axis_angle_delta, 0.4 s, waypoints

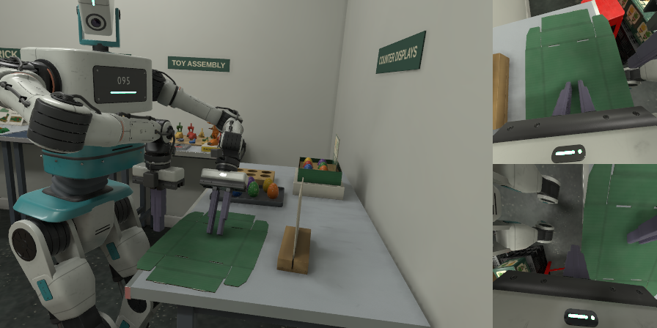R 308 -58 804, 0 0 -100, 100 8 0, 0. L 446 6 798, 10 -51 -85, -98 -18 -1, 17. Base. Camera 847 -767 1200, -37 90 -24, 92 39 5

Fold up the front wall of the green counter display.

right position: 0.9 0.0 -1.3; rotation: -0.67 -0.09 -0.74 0.6
left position: -0.4 0.5 -1.4; rotation: 0.82 0.52 -0.22 2.0; gripper: 1.8
base: 0.0 0.0 0.0
